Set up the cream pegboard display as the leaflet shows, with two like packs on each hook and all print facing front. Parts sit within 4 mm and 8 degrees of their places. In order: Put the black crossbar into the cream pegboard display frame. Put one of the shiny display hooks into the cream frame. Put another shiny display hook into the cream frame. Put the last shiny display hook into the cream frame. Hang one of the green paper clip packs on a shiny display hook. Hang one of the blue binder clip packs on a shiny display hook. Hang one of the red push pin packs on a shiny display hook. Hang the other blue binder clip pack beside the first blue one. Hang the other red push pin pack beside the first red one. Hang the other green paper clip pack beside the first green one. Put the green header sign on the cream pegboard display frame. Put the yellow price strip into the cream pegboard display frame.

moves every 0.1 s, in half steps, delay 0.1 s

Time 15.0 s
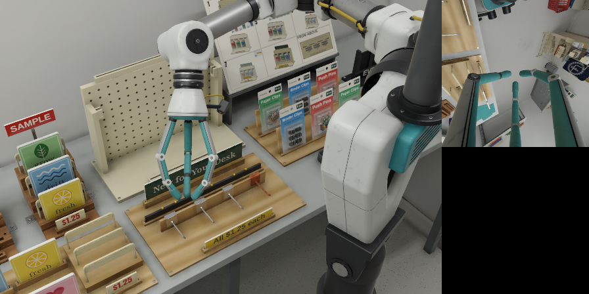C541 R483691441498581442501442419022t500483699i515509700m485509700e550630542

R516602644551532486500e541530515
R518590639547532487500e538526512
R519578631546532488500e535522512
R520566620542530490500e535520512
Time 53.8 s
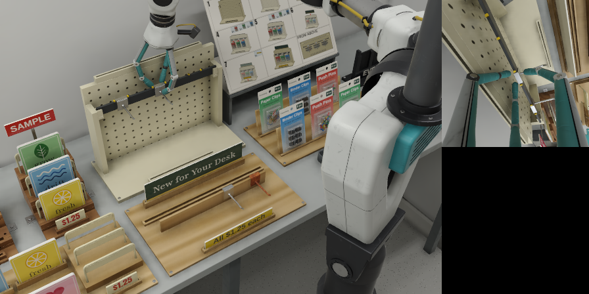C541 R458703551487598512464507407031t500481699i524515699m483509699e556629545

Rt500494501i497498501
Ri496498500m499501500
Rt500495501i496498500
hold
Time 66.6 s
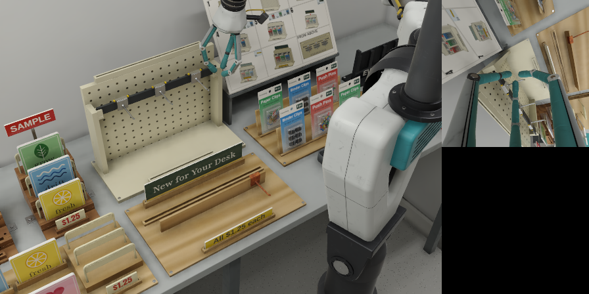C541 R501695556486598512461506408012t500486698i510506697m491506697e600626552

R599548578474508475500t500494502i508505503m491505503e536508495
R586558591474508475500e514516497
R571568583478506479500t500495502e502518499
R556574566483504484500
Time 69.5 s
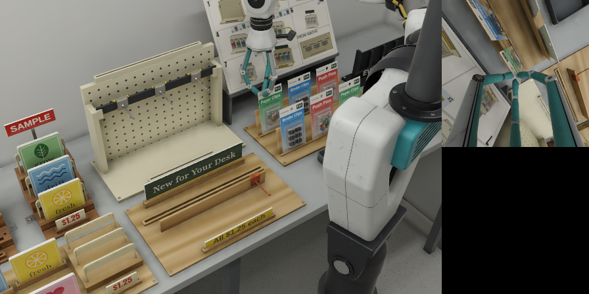C541 R529725574506599492455495411007t500491700i509505699m491505699e608636551

Rt500506500i500499500m504498500
Ri500500499m504498500
Rt500502499i498499499m501499499
Rt500505497i492495497m505496497
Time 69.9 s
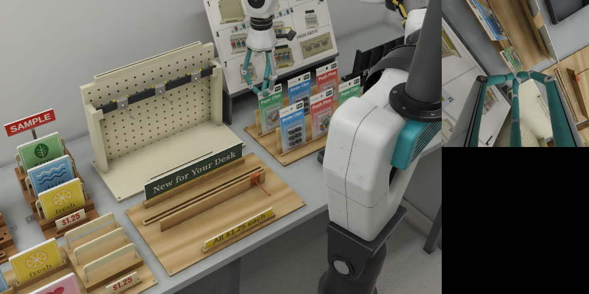C541 R529725574506599492455495411002t500495700i509505700m494504700e608636551

Rt500509496i487492496m510493495
hold
Ri489493496
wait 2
R498482501
R496468502
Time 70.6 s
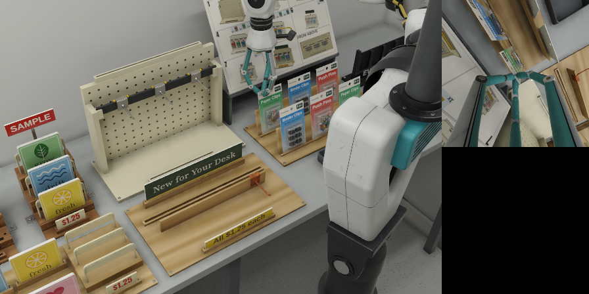C541 R529725574506599492455495411000t500496699i507504700m495503699e608636551

R496458502
R500458496504498503500
R507448487509498504500
R511432477514498506500
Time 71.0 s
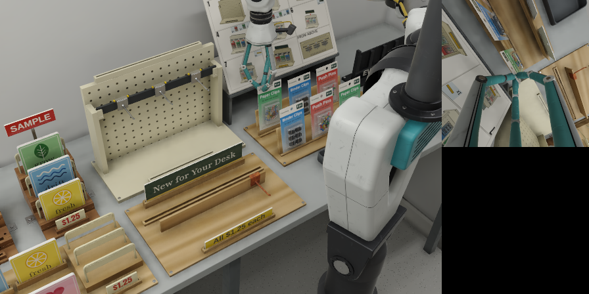C541 R529721575506600492455495411000t500496699i507504700m495503699e608634551

R512408462521498507500
R506398445525498510500
R481408427525498510500
R451432411520498508500e488478504
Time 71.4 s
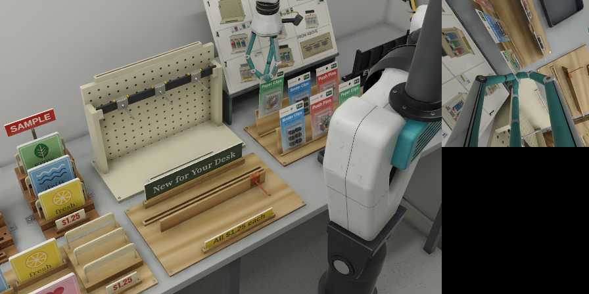C541 R530708571501600502457503410000t500496699i507504700m495503699e616630550

R422464403512500505500e445486512
R402486404508500503500
R395500407
R391504412
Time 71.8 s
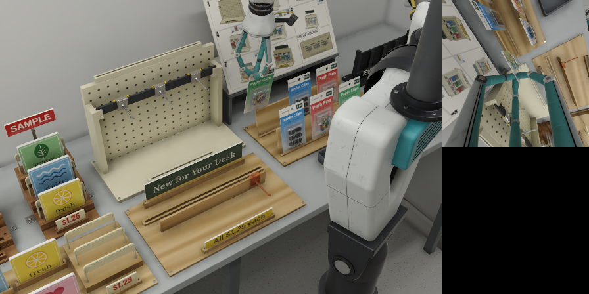C541 R520700557497599512457509410000t500496699i507504700m495503699e610627551

R388504415
R385504419
R384506420e377506492
R383506422e378506485
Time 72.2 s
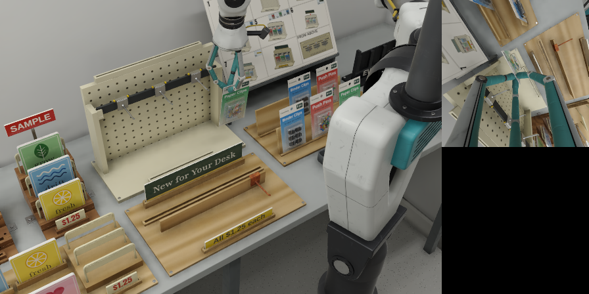C541 R504701546498599513457510411000t500496699i507504700m495503699e590628552

R383508427e377504479
R384508433e381504472
R390512446
R397508460
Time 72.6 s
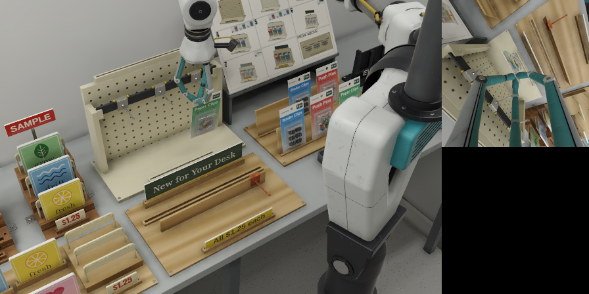C541 R482703533498599512457510410000t500496699i507504700m495503699e569628549

R418508474
R440508483
R464504491
hold
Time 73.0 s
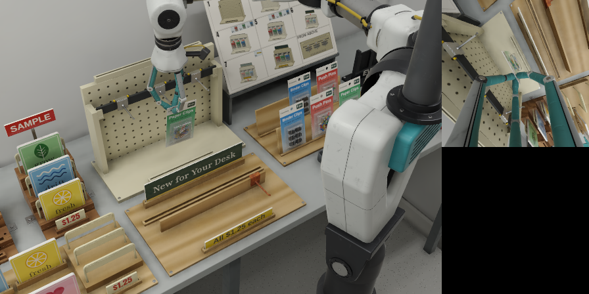C541 R468705528498599512457510410000t500496699i507504700m495503699e554629544

hold
R501498497501500502500
hold
hold
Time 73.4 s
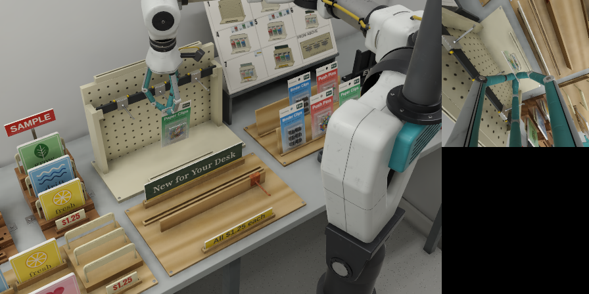C541 R465705527497599512457510410000t500496699i507504700m495503699e553630543

R493496508497496499500
R487496518496494497500
R482498522
R484500521
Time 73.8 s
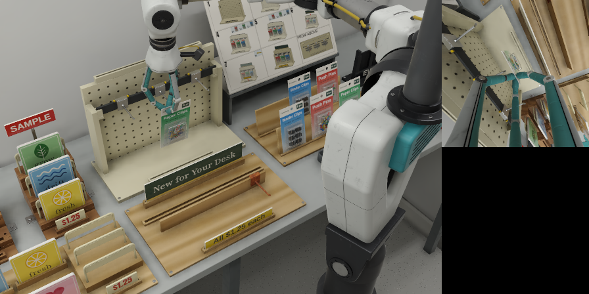C541 R465705529497599511458509410000t500496699i507504700m495503699e552630543

R485502519
R485502519
R485502519504500503500
R485500519508500507500
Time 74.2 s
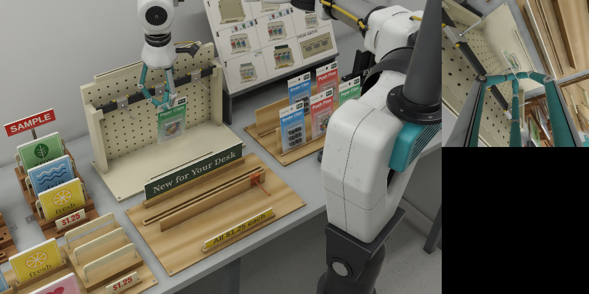C541 R462706533498599511459509409000t500496699i507504700m495503699e551630542

R487498518513500509500
R487494518514500511500
R487494518513500509500
R487496518513500509500
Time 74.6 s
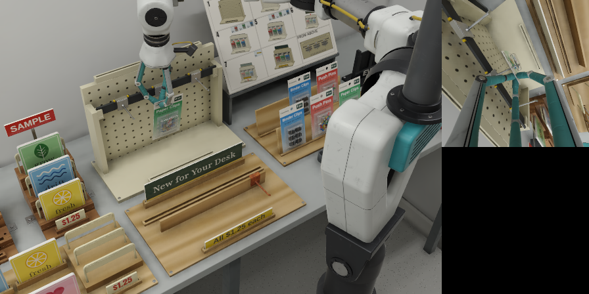C541 R459706536494599516459512410000t500496699i507504700m495503699e551630543

R488500515510500506500
R489502514509500504500
hold
R495500503
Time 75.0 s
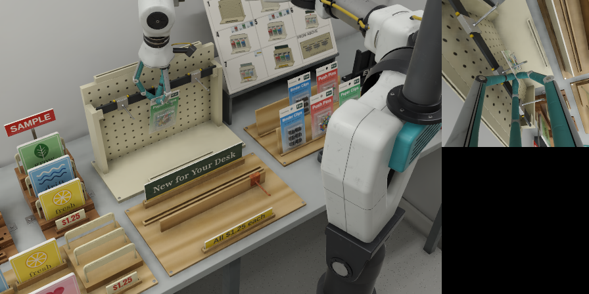C541 R457706540490597522458516411000t500496699i507504700m495503699e551629543

hold
hold
hold
R501498497t500504498i494497498m505497498
Rt500499500i500500501m500500501
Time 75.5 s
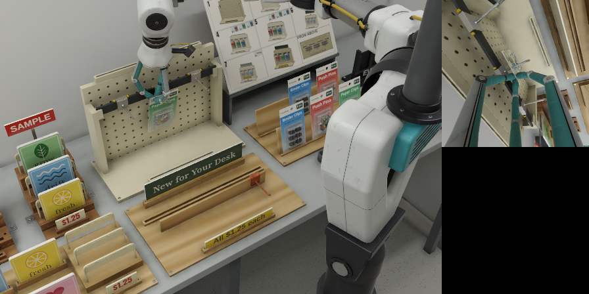C541 R456706541490597523458517411000t500496699i507504700m495503699e551629542

Ri501500500m499500500
Rt500499500i501501500m499501500
Rt500498500i502501499m498501499
Rt500497500m498502500
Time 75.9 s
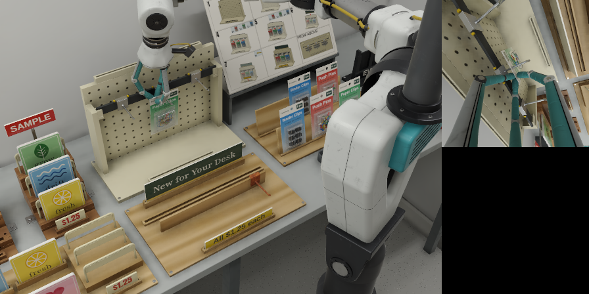C541 R456706541490597523458517411003t500494700i509505700m493504699e551629543

Rt500493500i504502499m495503500
Ri503501500m497502500
Ri501500500m498501500
Rm499500500
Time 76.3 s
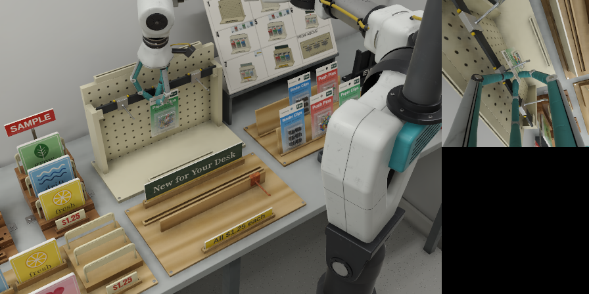C541 R456706541490597523458517411012t500488700i512507699m490506699e551629543

hold
hold
R500482496
R502466495
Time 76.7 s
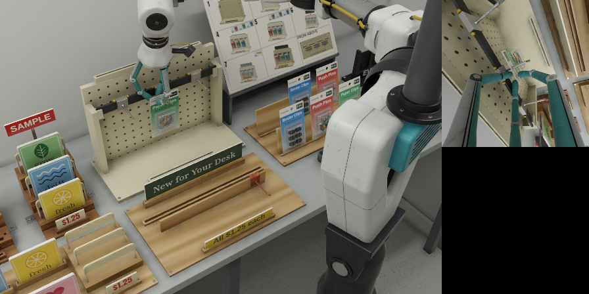C541 R456706541490597523458517411014t500486700i512507699m489506699e551629543

R509454496
R521454496t500497500i502502500m497502500
R548462498
R578470499
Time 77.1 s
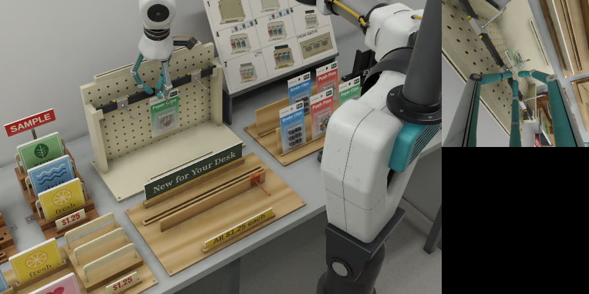C541 R458700541490597523458517411017t500485700i513507699m487507699e552627543

R609478499i501500500
R631480502
R640482508497500499500
R642486516496500497500
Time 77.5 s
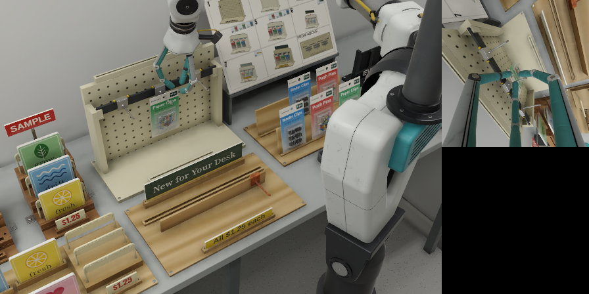C541 R472697541489597523458517411020t500484700i514508699m486508699e566625548

R639492531493500495500e636496521
R635498546490502494500e639498513
R626506564487502491500
R619512577484502490500
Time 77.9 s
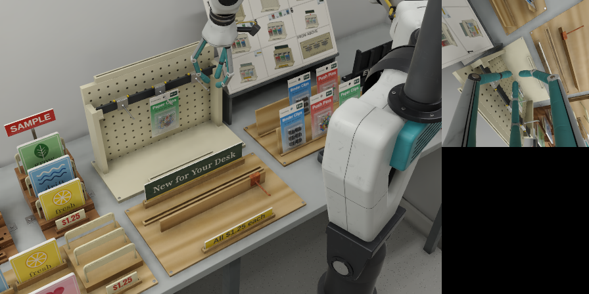C541 R498696547491598519458514410020t500484700i514508700m486508699e588624552

R612518585484502490500
R608520591482502491500
R607520592482502491500
R608520594482502491500
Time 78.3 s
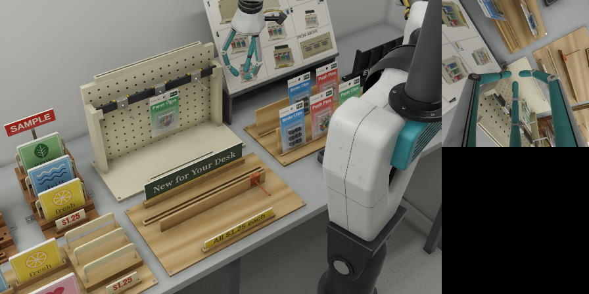C541 R516699560496599510458507410020t500484700i514508700m486508699e606626552

R608520594483502488500
R606522595484504490500
R605524593484504490500e540500491
R604532591484502490500
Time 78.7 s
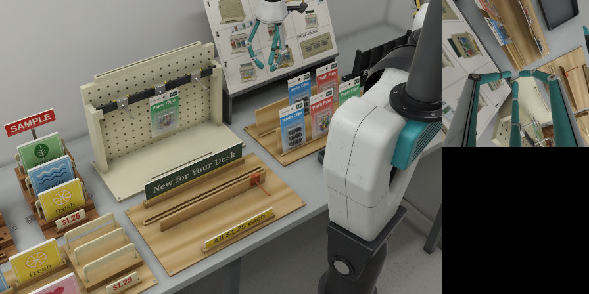C541 R534703575501600500457500410020t500484700i514508700m486508699e617628550

R590544578487502493500
R575558561490502494500
R551560539
R531552522
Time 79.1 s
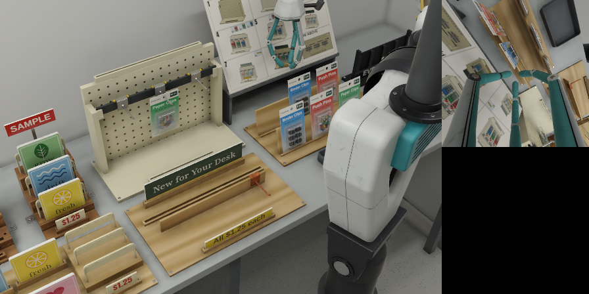C541 R549711588505600492455495411020t500484700i514508700m486508699e621629548

R515534508500500500500
hold
hold
hold
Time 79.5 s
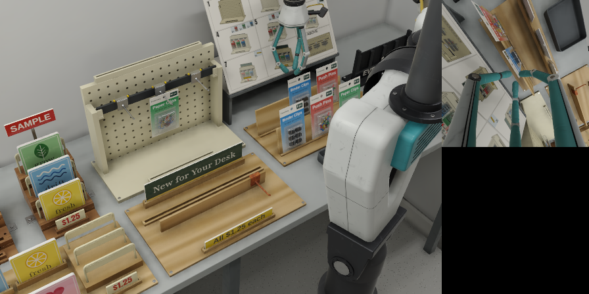C541 R552717590506599491455494411020t500484700i514508700m486508699e622631548

R498496496
hold
hold
hold
R498494496
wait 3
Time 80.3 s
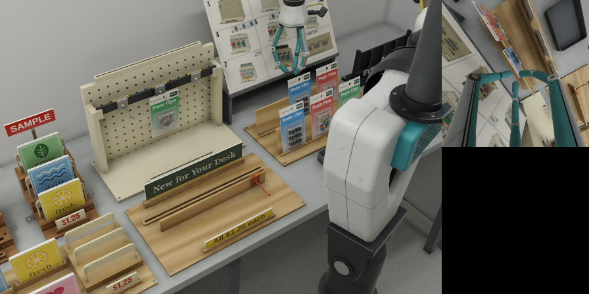C541 R551716590505599491455494411020t500484700i514508700m486508699e622631548

R502512495
R504526494
R504536491
R504536491
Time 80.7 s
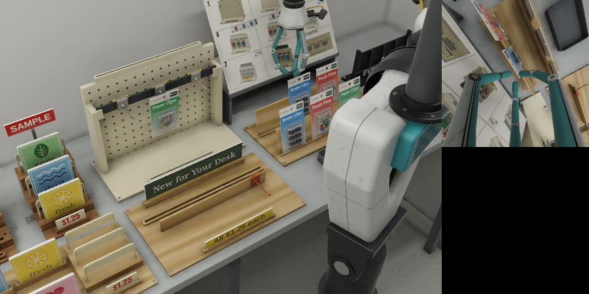C541 R551719590505599491455494411020t500484700i514508700m486508699e622631548

R503532492
R502526495
R502518495
hold
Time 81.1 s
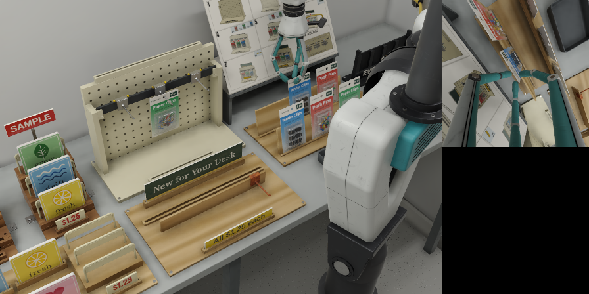C541 R552725589506599491455494411020t500484700i514508700m486508699e622633548

hold
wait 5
R503498496
hold
hold
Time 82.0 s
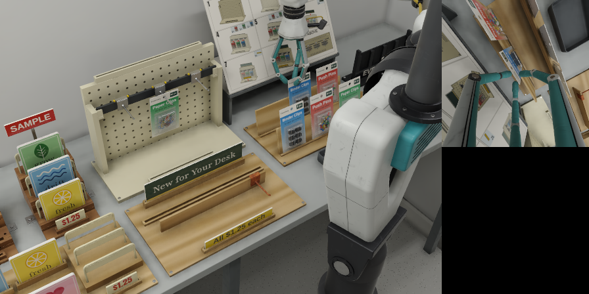C541 R552725589505599491455494411020t500484700i514508700m486508699e622633548

R501496497
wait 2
Rt500505500i496498500m504498500
hold
Rt500505500i496498500m504498500
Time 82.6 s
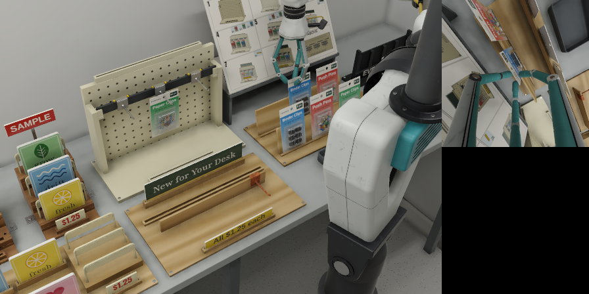C541 R552725589505599491455494411018t500485700i513508699m486508699e622633548

Rt500505500i496497500m504498500
Rt500505500i496497500m504498500
Rt500505500i496497500m504498500
Rt500505500i499500500m504498500
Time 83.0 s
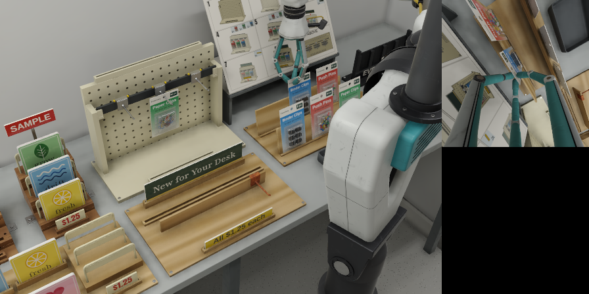C541 R552725589505599491455494411005t500492700i508504700m492505699e622633548

Rt500505500m504497500
Rm504497500
Rt500504498i494496498m504498498
Rt500508496i489493495m508495495
Rt500509496i487492495m510494495
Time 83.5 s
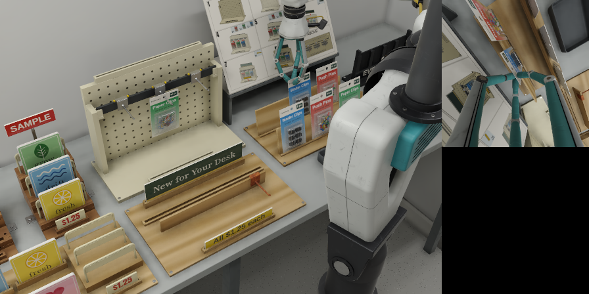C541 R552725589505599491455494411001t500495700i508505700m495504700e622633548

hold
hold
R497482499
R496468502
R496458502502500499500
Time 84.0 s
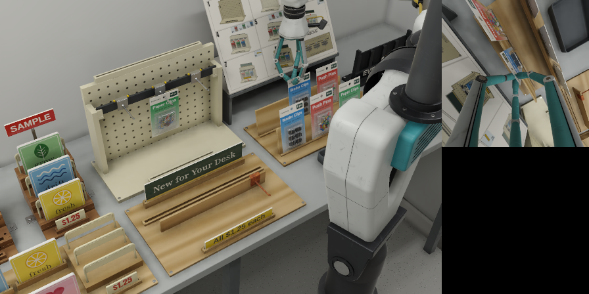C541 R552725589506599491455494411000t500496699i507504700m495503699e622633548

R498458496504498500500
R506448486510498502500
R511432477514498506500
R511408463522498509500
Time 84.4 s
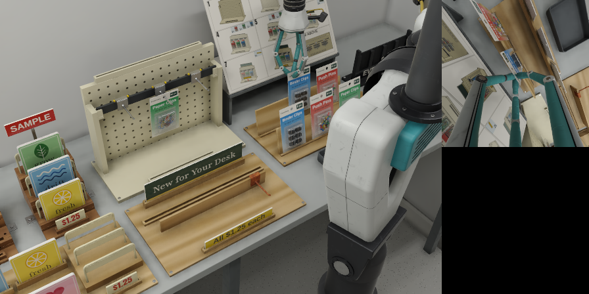C541 R552719589505600493456496410000t500496699i507504700m495503699e623631548

R505396448525498510500
R477408431522498509500
R445432418517498507500
R415462411511500504500e467490514
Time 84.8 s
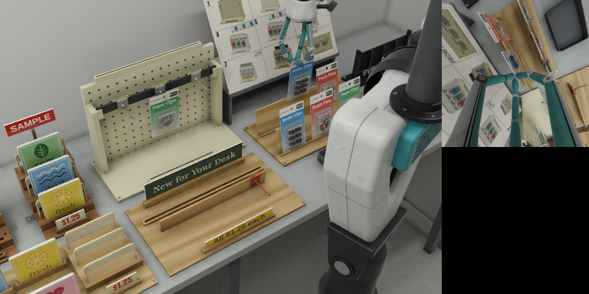C541 R552704584500600506457505410000t500496699i507505700m495503699e634627544

R396482409e441494525
R392494409503500501500e425496529
R392500409
R392500409503500501500
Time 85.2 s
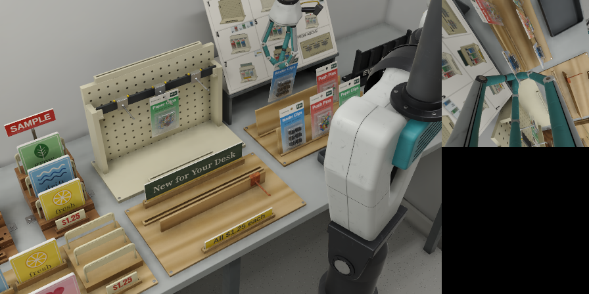C541 R539700572498599511457509410000t500496699i507505700m495503699e626626547

R392502409
R391504412501500502500
R389508417
R388512424501498502500e388508509
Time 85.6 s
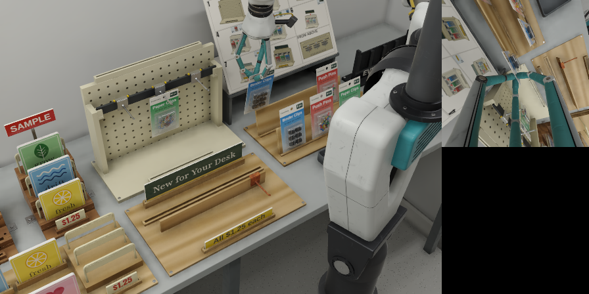C541 R520701556498599512457510410000t500496699i507505700m495503699e609627551

R385518432e381506504
R388518447
R397518460
R418512474
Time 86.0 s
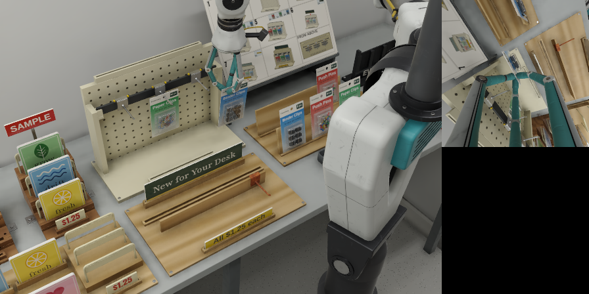C541 R501704545498599512457510410000t500496699i507505700m495503699e589628552

R440508483
R465504488
R483500493
hold
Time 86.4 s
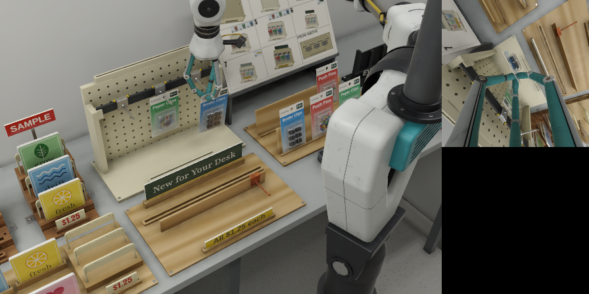C541 R489706542498599512457510410000t500496699i507505700m495503699e578629551

R499498498501500502500
hold
hold
R495496507499496498500
